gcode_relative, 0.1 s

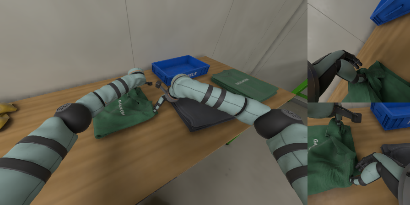R 592 -9 46, -30 58 -75, 88 -14 -46, 28, tips 13 19 105, 18 59 106, 4 59 105. L 796 132 50, 25 21 -95, -91 -27 -30, 28, tips 13 -19 105, 18 -59 105, 3 -60 105. Base. Head 0 28. Camera 234 0 441, 72 0 -70, 0 -100 0

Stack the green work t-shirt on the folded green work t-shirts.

T1 G91 G1 X-0.6 Y-2.7 Z10.3 A-1.7 B-1.6 C0.9 S28.2
T2 G91 G1 X-2.4 Y-1.6 Z10.5 A-0.9 B0.0 C-0.9 S27.5
